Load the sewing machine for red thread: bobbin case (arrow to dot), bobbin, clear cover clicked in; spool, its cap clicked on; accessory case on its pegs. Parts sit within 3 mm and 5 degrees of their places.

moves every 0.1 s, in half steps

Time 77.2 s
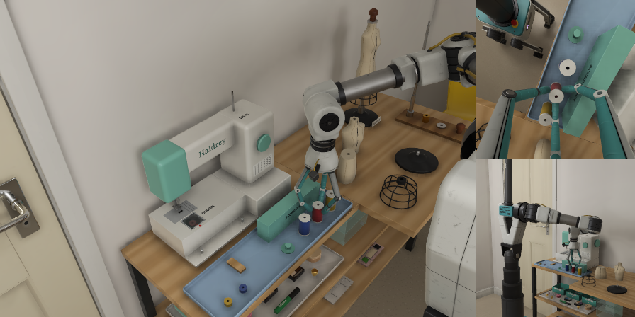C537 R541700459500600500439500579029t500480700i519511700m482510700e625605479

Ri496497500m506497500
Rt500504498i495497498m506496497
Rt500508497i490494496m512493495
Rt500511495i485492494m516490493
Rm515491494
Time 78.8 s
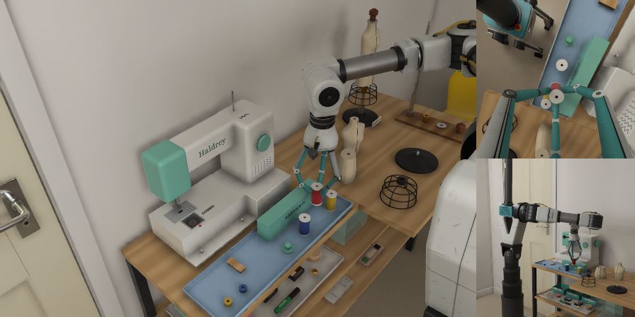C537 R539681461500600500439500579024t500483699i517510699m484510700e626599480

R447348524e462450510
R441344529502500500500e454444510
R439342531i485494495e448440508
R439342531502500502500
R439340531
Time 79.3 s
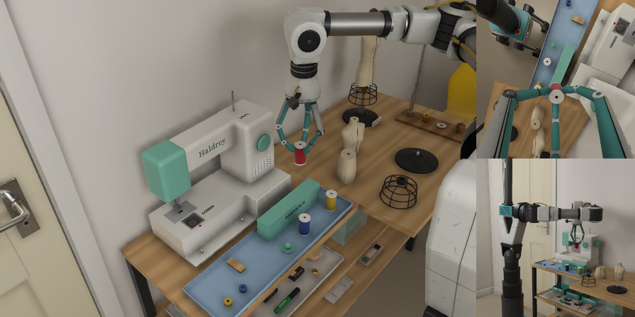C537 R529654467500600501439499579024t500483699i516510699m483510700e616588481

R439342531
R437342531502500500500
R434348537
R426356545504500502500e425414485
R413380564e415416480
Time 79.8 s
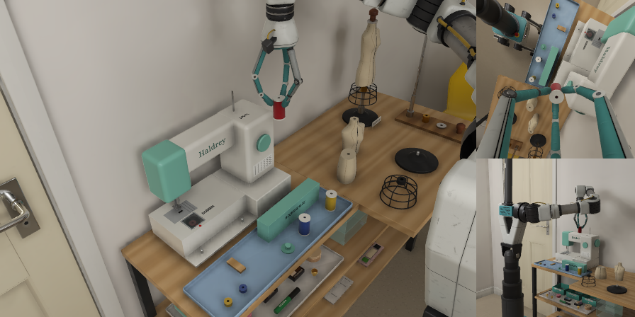C537 R515622475499600501439498579024t500483699i516511699m483510700e602576481

R400406581e405426474
R390442597
R387470605
R396492599504500502500
R414502582
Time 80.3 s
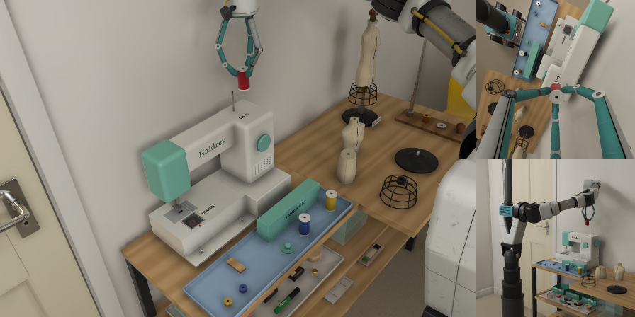C537 R494612494499600501439498579024t500483699i516511699m483510700e580565475

R443514557
R466520534t500509498i486492495m516492494
R485520515
R494512504
R500506498
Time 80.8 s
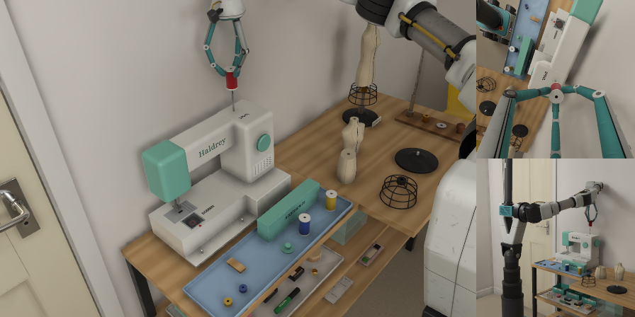C537 R487616501498600503439497579024t500483699i517510699m484510700e571566471

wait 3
R500498496
hold
hold
R500500496498500500500
R498504496496500498500
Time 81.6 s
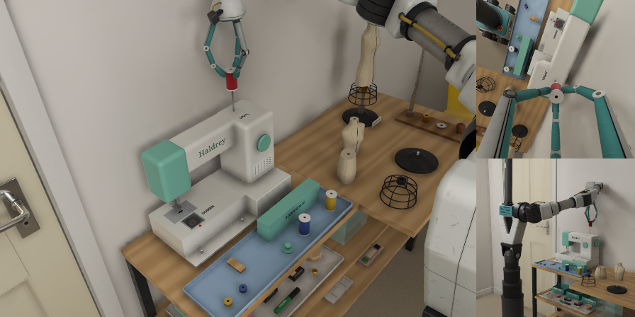C537 R487616501498600503439497579024t500483699i517510699m484510700e571566472

R498512496
R498520496
R500538496
R502552498i485494494m516491494
R502568498
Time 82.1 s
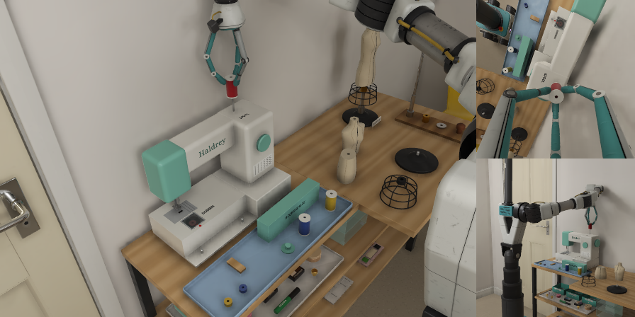C537 R487622500499600501439498579024t500483699i517510699m483510700e571569472

R500572496
R500562496
R500544496
R500524496
hold
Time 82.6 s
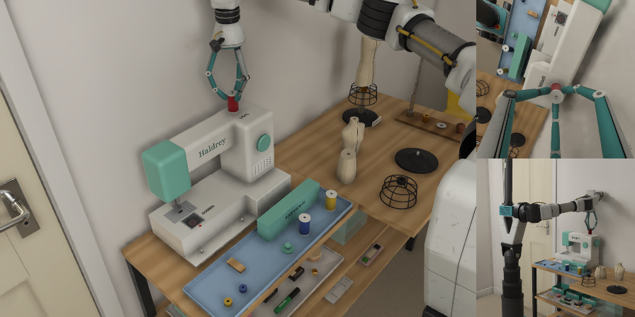C537 R487634500499600501439498579024t500483699i516510699m483509700e573575474

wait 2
Rt500507498i489495497m512494496
Rt500502499i496498499m504498499
Rt500499500i501500500m499500500
Rt500499500i501501500m499500500
Rt500498500i501501500m499501500
Rt500498500i502501500m498501500
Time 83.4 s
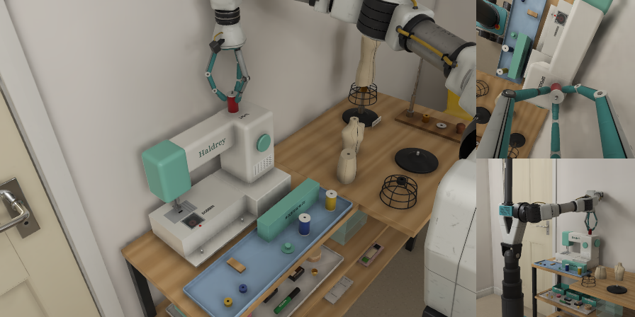C537 R487634500499600501439498579029t500480699i519511699m481510700e573575474

Rt500494500i505503500m495503500
Rt500494500
Ri502501500
Rm500501499
R502494496
R502482496
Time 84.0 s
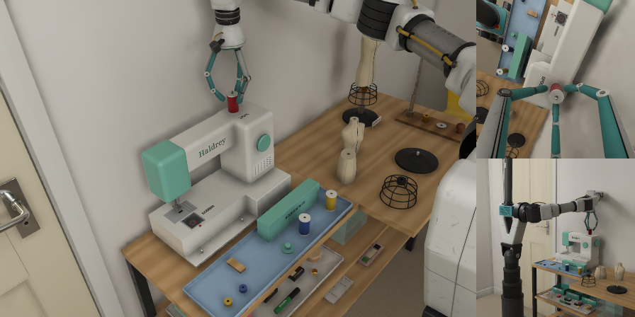C537 R487634500499600501439498579040t500474699i522514699m477513699e573575474

R502468496
R506452492
R513444481t500502500i498499500m502499500
R536454460500502500500t500504500i496497500m503498500
R561470435t500504500m503498500
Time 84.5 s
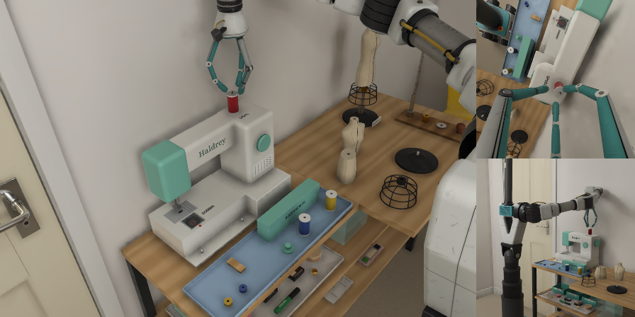C537 R490626497499600501439498579034t500477699i520512699m480512699e574572474

R588488410i497498499m503498499
R605500389500502500500t500511497i486492496m514491496
R604524377498504498500t500502500i497498500m502498500
R596552371498504498500t500497501i504502502m497502502
R573588379498506498500t500494502e571542515
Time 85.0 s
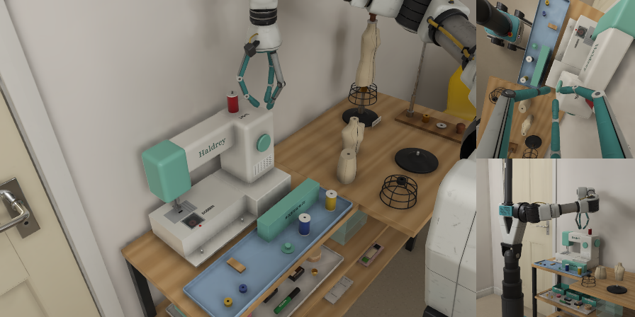C537 R509629476498600502441498581026t500480699i516509699m483510699e595575480

R549614388m497502501e545546510
R531632396496506498500
R519642401
R516646405496504498500
R514646405498504498500
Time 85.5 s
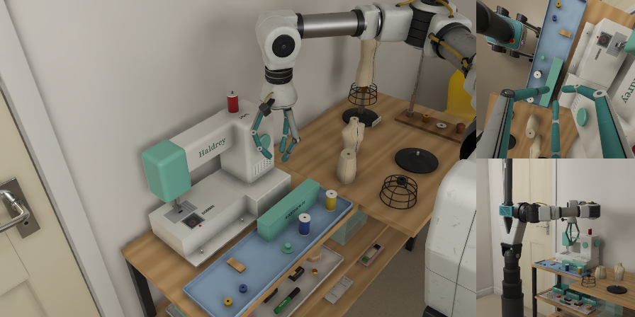C537 R515656457499600501444499583030t500479700i519511700m482511700e600585481

R514646405
R514648407500504500500
R514648409500504500500e478568493
R514644411498504500500e476568491
R511634423
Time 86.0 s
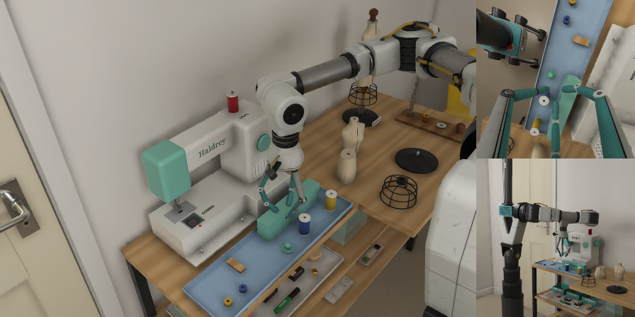C537 R517685440500600500446500584030t500479700i519511700m482511700e595598480

R509620442
R506592466500502500500
R503566482
R500538492
R500520496
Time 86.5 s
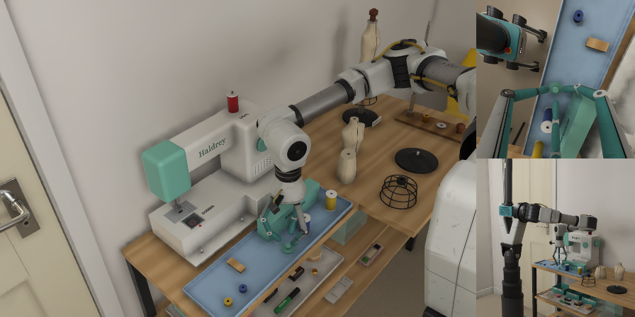C537 R518701434500600500447500585030t500479700i519511700m482511700e591607478

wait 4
R500498498
hold
hold
R500506498500500502500
R502514500
R502526500
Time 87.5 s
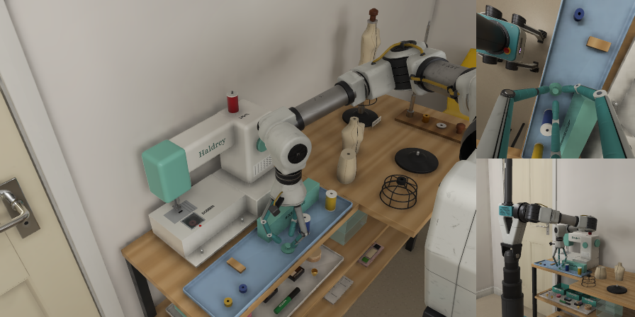C537 R518703434500600500447500585030t500479700i519511700m482511700e592609478

R502530500
R500528498
R500520496
hold
hold
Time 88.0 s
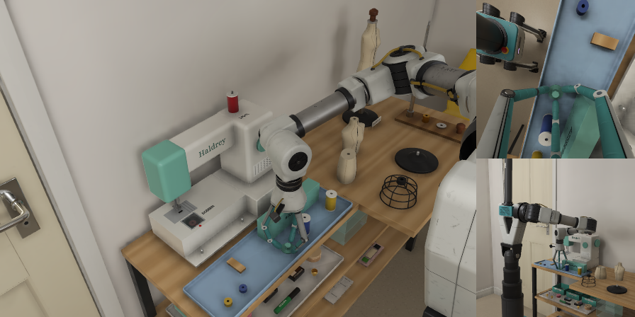C537 R518708434500600500447500585030t500479700i519511700m482511700e592611478

hold
R500498498t500503500i497498500m503498500
Rt500505500i495497500m504497500
Rt500505500i495497500m504497500
Rt500505500i495497500m505498500
